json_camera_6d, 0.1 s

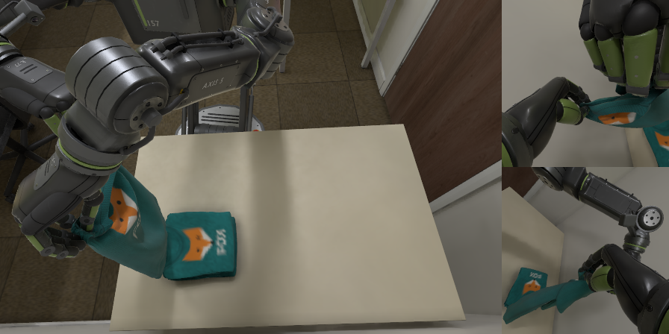R -234 -42 435, 23 73 64, 92 5 -38, 0, tips 10 52 118, 20 56 125, 2 60 127, -13 52 122, -27 53 109. L -221 77 377, -1 68 73, 94 -23 23, 0, tips 13 -47 121, 22 -58 125, 3 -59 125, -13 -54 122, -28 -55 109. Base. Camera 780, -4 -44 -90
{"right": {"position": [-0.234, -0.042, 0.435], "rotation": [0.312, -0.682, 0.662, 0.922, 0.050, -0.383], "gripper": 0.000, "thumb": [0.010, 0.052, 0.118], "index": [0.020, 0.056, 0.125], "middle": [0.002, 0.060, 0.127], "ring": [-0.013, 0.052, 0.122], "little": [-0.027, 0.053, 0.109]}, "left": {"position": [-0.221, 0.077, 0.377], "rotation": [-0.329, -0.690, 0.644, 0.944, -0.233, 0.232], "gripper": 0.000, "thumb": [0.013, -0.047, 0.121], "index": [0.022, -0.058, 0.125], "middle": [0.003, -0.059, 0.125], "ring": [-0.013, -0.054, 0.122], "little": [-0.028, -0.055, 0.109]}, "base": [0.000, 0.000, 0.000]}

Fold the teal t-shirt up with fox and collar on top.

{"right": {"position": [-0.234, -0.042, 0.434], "rotation": [0.313, -0.681, 0.662, 0.922, 0.050, -0.384], "gripper": 0.000, "thumb": [0.021, 0.078, 0.101], "index": [0.020, 0.034, 0.113], "middle": [0.005, 0.044, 0.119], "ring": [-0.013, 0.051, 0.122], "little": [-0.027, 0.053, 0.109]}, "left": {"position": [-0.221, 0.077, 0.377], "rotation": [-0.329, -0.691, 0.644, 0.944, -0.234, 0.232], "gripper": 0.000, "thumb": [0.021, -0.080, 0.099], "index": [0.020, -0.036, 0.115], "middle": [0.004, -0.046, 0.119], "ring": [-0.013, -0.054, 0.122], "little": [-0.028, -0.055, 0.109]}, "base": [0.000, 0.000, 0.000]}
